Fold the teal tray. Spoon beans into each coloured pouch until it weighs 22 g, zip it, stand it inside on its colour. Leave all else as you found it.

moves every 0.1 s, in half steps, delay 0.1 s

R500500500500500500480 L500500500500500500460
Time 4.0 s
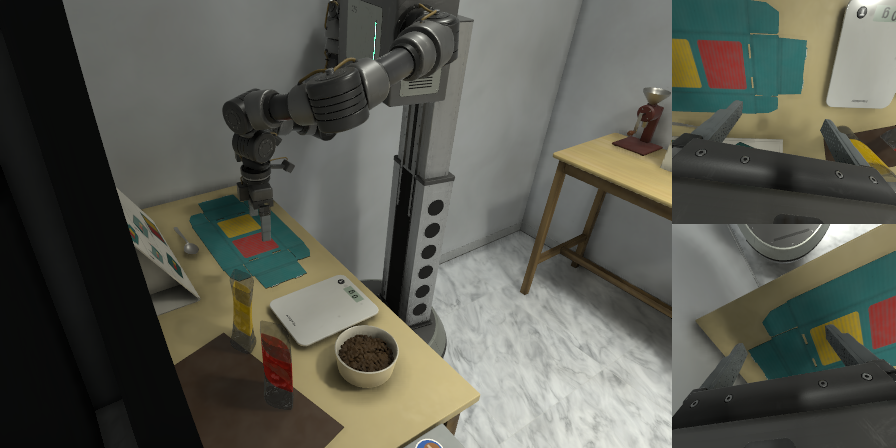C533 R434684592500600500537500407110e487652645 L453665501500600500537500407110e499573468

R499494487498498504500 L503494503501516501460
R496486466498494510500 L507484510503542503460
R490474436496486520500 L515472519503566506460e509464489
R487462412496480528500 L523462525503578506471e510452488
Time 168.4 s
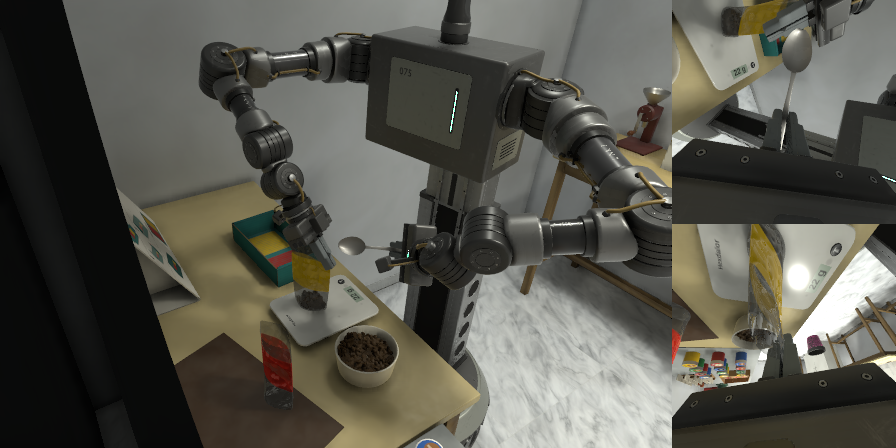C533 R498667464549583474547500588001e433578529 L530647455471549582506415552008e613593394

hold
hold
hold
hold
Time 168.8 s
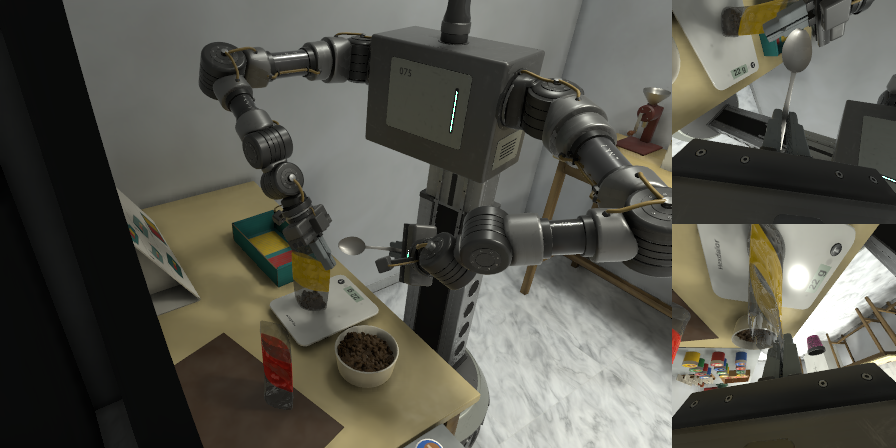C533 R498667464549583474547500588001e433578529 L530647455471549582506415552008e613593394

hold
hold
hold
hold
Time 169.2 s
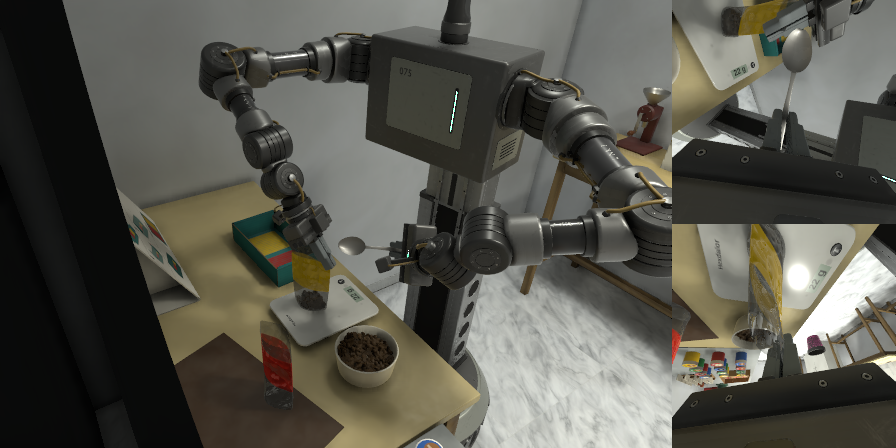C533 R498667464549583474547500588001e433578529 L530647455471549582506415552008e613593394

hold
hold
hold
hold
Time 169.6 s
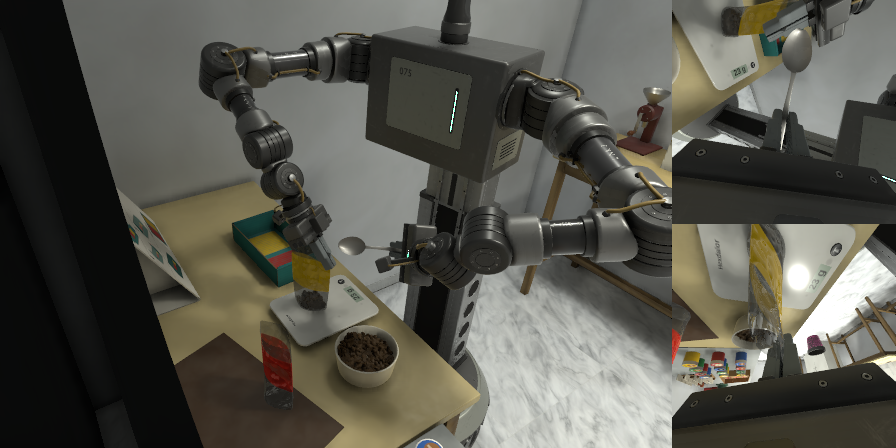C533 R498667464549583474547500588001e433578529 L530647455471549582506415552008e613593394

hold
hold
hold
hold
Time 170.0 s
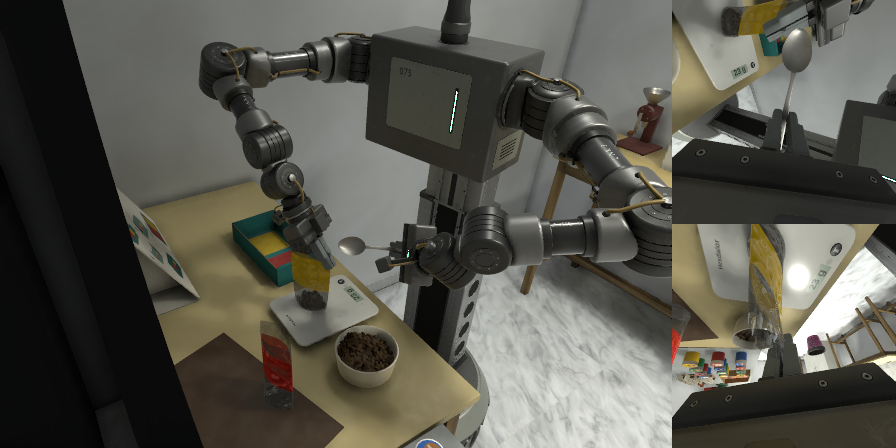C533 R498667464549583474547500588001e433578529 L530647455471549582506415552008e613593394

hold
hold
hold
hold
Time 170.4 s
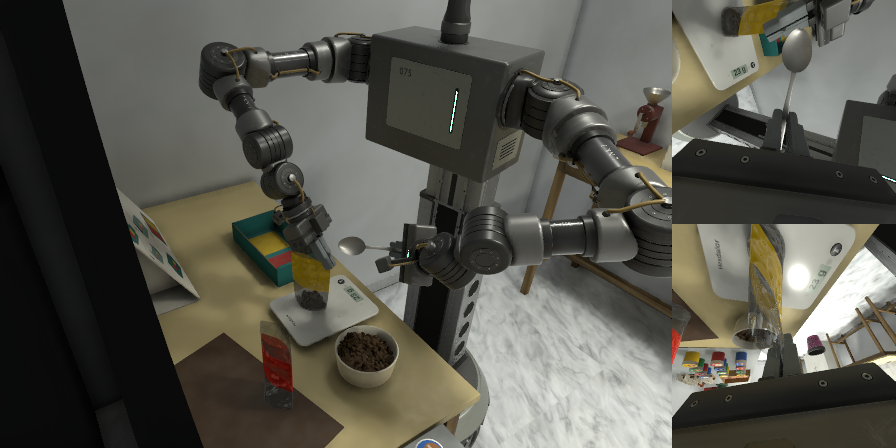C533 R498667464549583474547500588001e433578529 L530647455471549582506415552008e613593394

hold
hold
hold
hold
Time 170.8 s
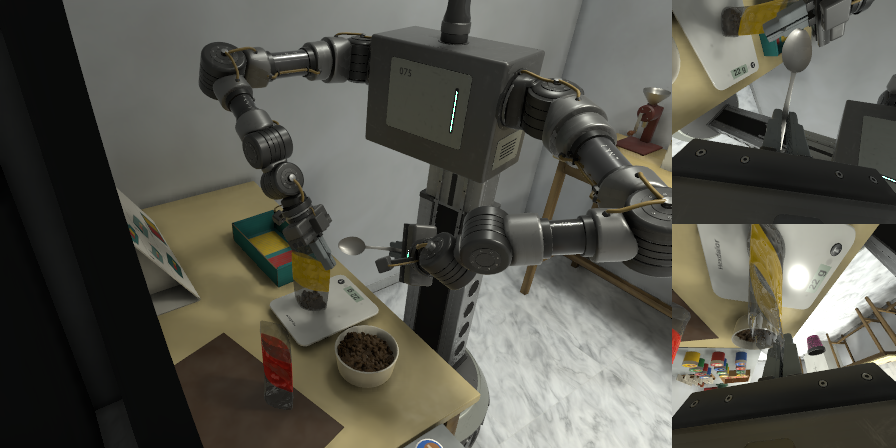C533 R498667464549583474547500588001e433578529 L530647455471549582506415552008e613593394

R500498500500500500535
hold
hold
hold
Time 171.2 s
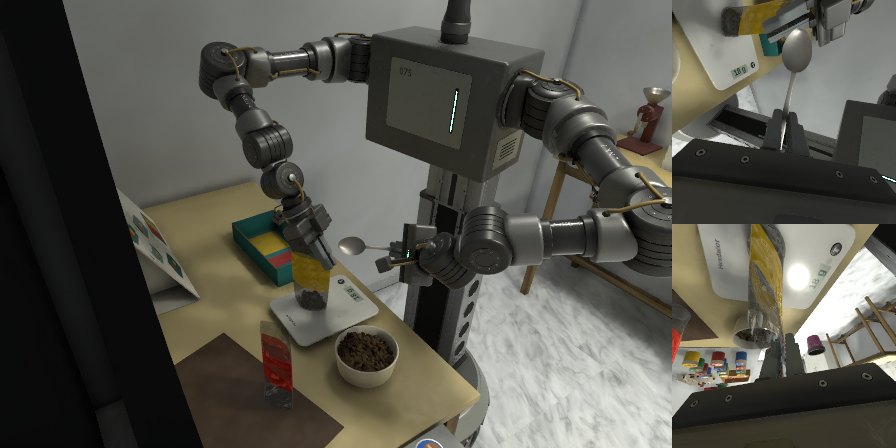C533 R498667464549583474547500588014e433578529 L530647455471549582506415552008e613593394

hold
hold
R491500505
R474500516
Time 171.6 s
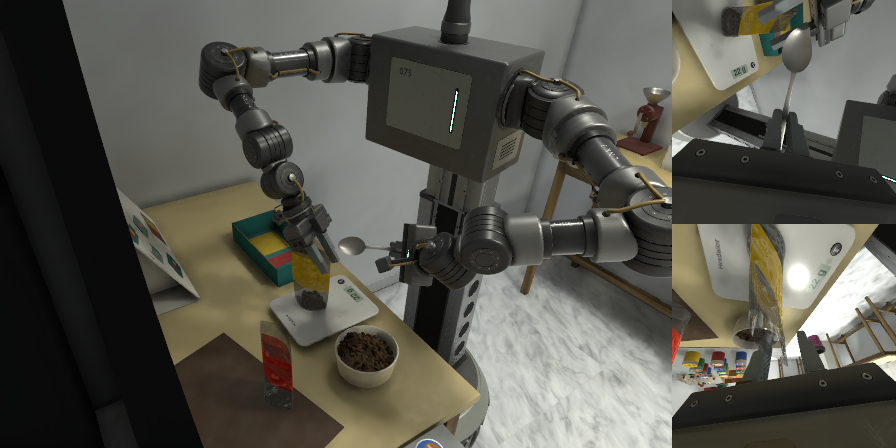C533 R498667464549583474547500588036e433578529 L530647455471549582506415552008e613593394

R456500523
R446500530
R445500531e478492544
R446500530e480490543
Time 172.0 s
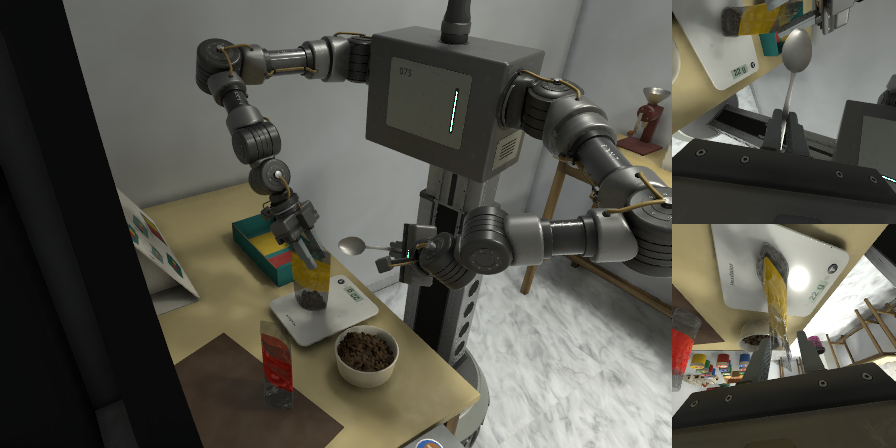C533 R489667469549583474547500588036e430578535 L530647455471549582506415552008e613593394

R461500522e486492532
R478500512e492496518
Re497498506
hold
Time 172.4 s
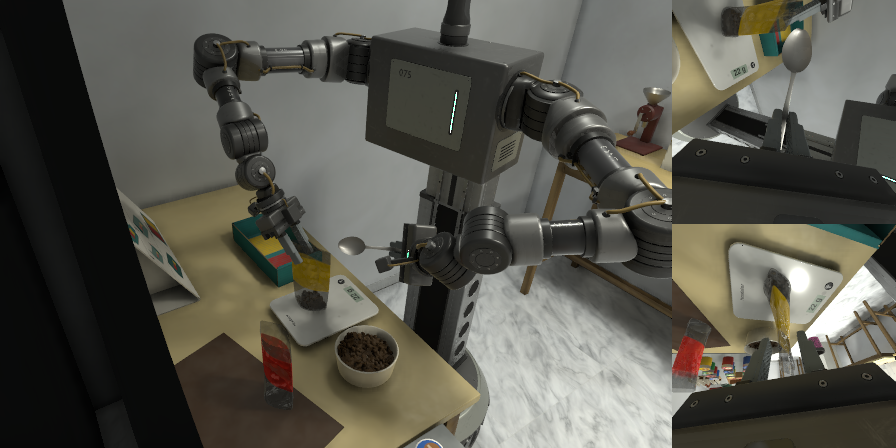C533 R482667473550583474547500588036e427576541 L530647455471549582506415553008e613594394

hold
hold
hold
hold
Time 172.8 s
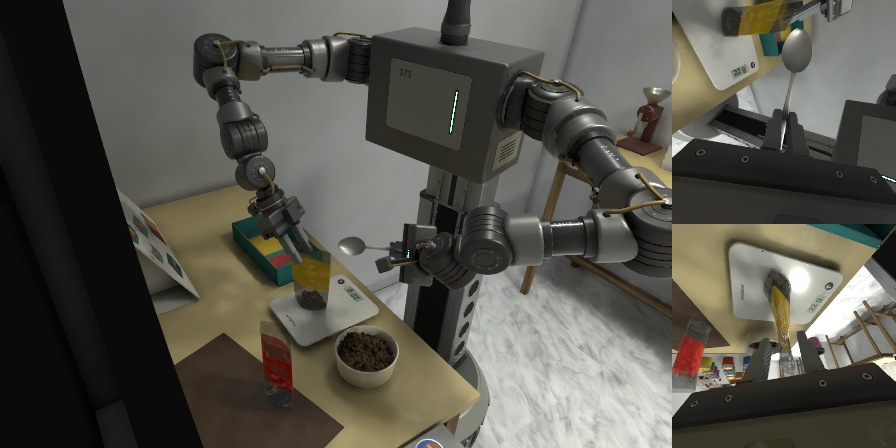C533 R482667473549583474547500588036e427576541 L530647455471549582506415552008e613594394

R500500500500500500464
hold
hold
hold
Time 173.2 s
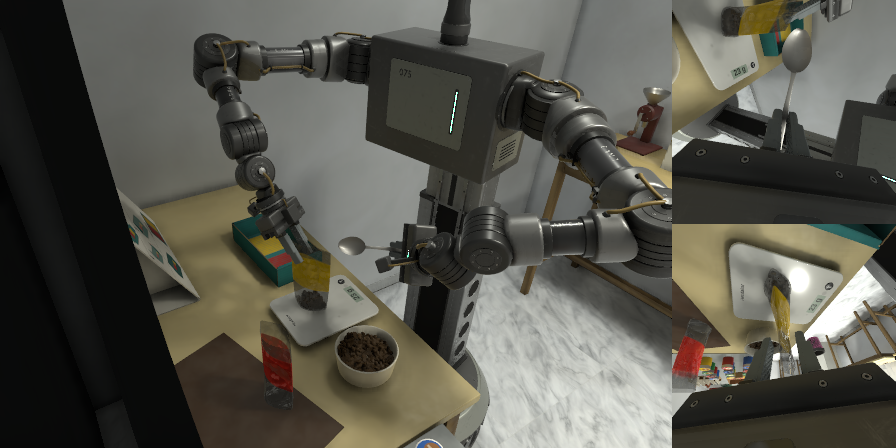C533 R482667473549583474547500588024e427576541 L530647455471549582506415552008e613594394

hold
hold
hold
hold
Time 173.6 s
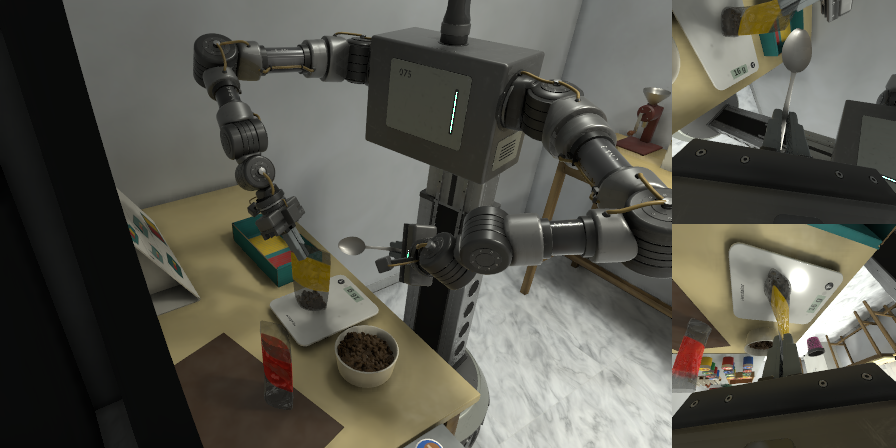C533 R482667473549583474547500588002e427576541 L530647455471549582506415552008e613594394

hold
hold
hold
hold
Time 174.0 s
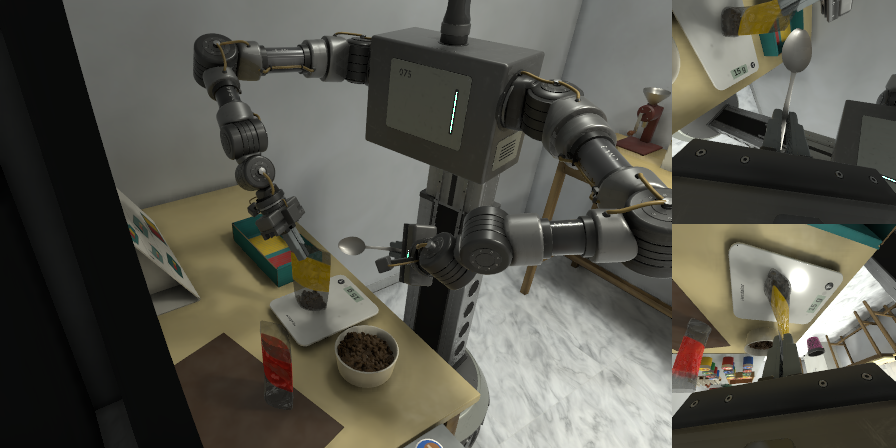C533 R482667473549583474547500588002e427576541 L530647455471549582506415552008e613594394

hold
hold
hold
hold
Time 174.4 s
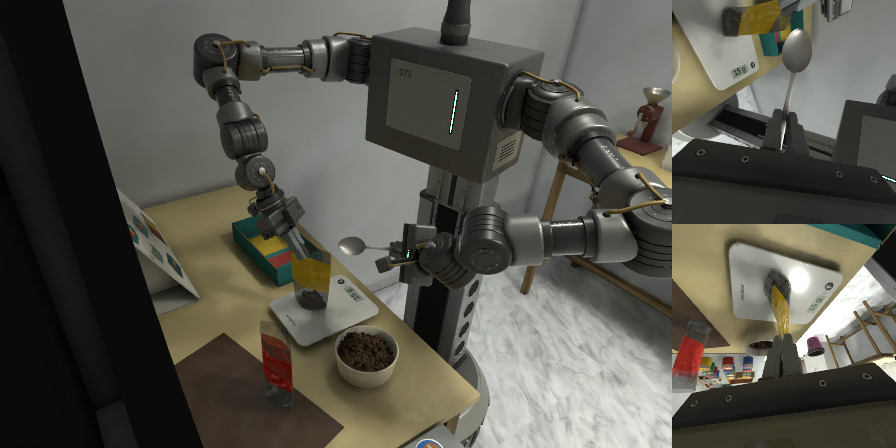C533 R482667473549583474547500588001e427576541 L530647455471549582506415552008e613594394

hold
hold
hold
R500500500500500500525
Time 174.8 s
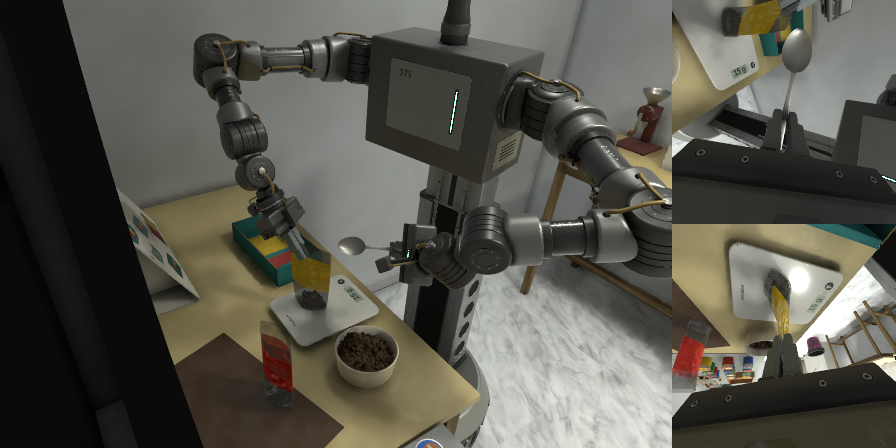C533 R482667473549583474547500588001e427576541 L530647455471549582506415552008e613594394

hold
hold
hold
hold
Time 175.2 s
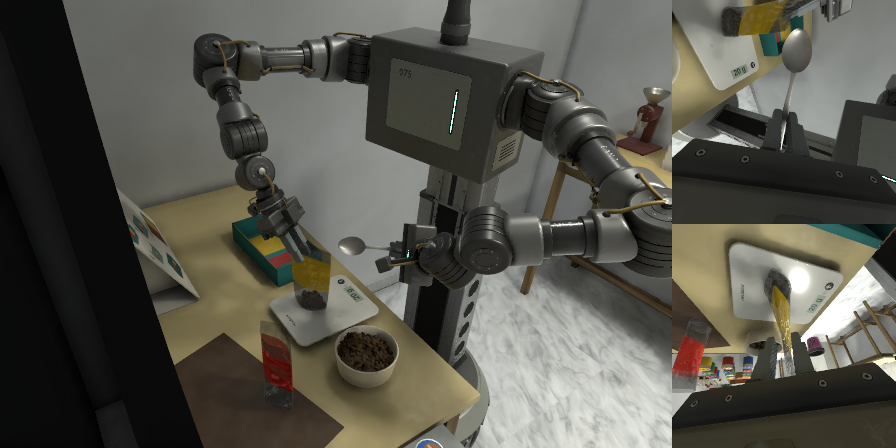C533 R482667473549583474547500588026e427576541 L530647455471549582506415552008e613594394

hold
R504498499
R513498494
R522500488
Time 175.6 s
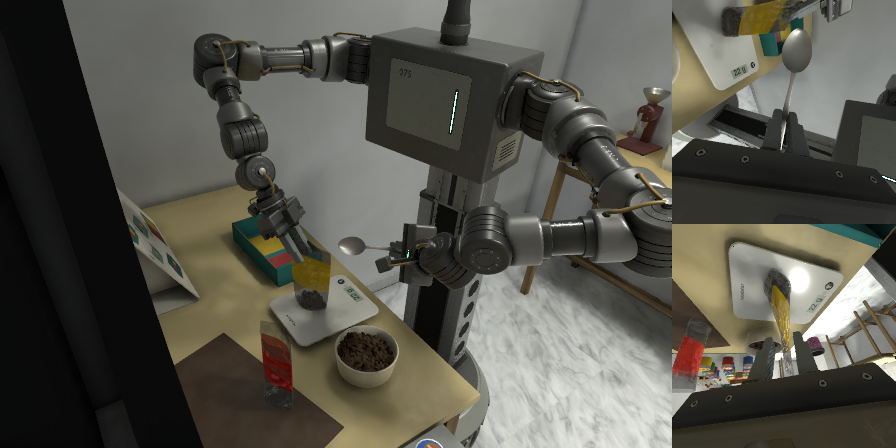C533 R483667472549583474547500588026e427576541 L530647455471549582506415552008e613594394

R526500487
R523500487
hold
R504500499
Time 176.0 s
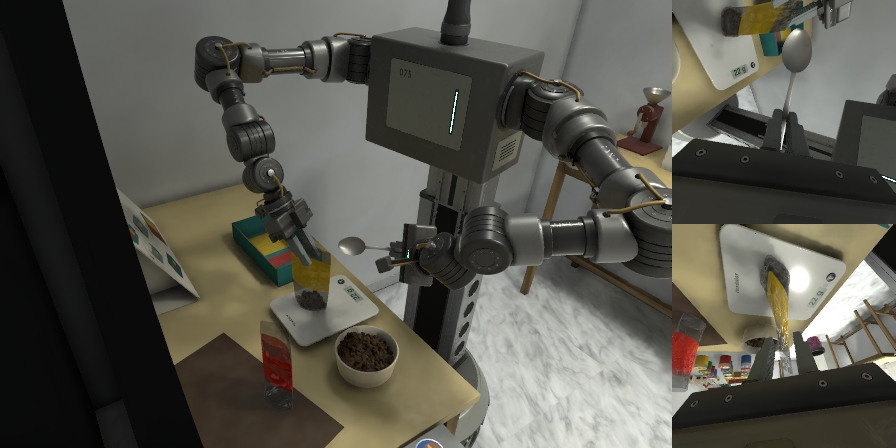C533 R487667470549583474547500588026e429577538 L530647455471549582506415552008e613594394

hold
hold
hold
hold
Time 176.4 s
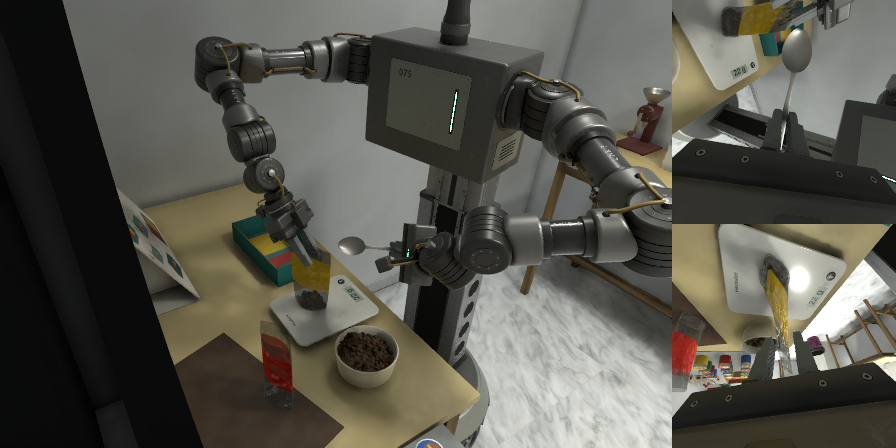C533 R487667470549583474547500588026e429577537 L530647455471549582506415552008e613594394

hold
hold
R500500500500500500474
hold
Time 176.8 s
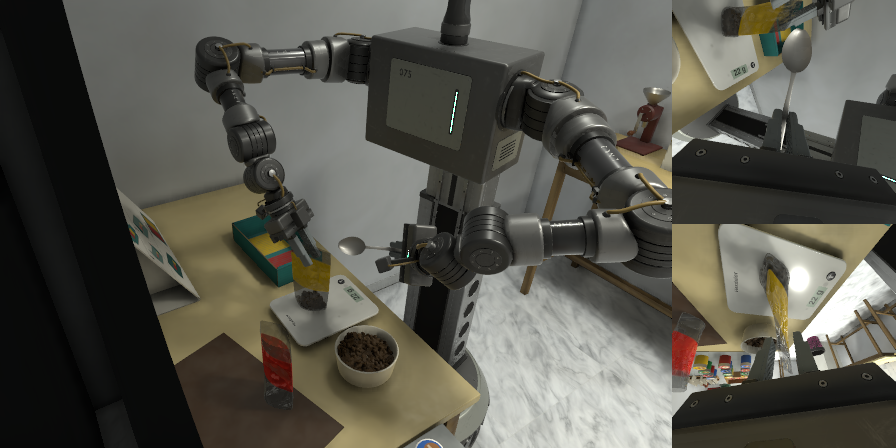C533 R487667470549583474547500588026e429577537 L530647455471549582506415552008e613594394

hold
hold
hold
hold
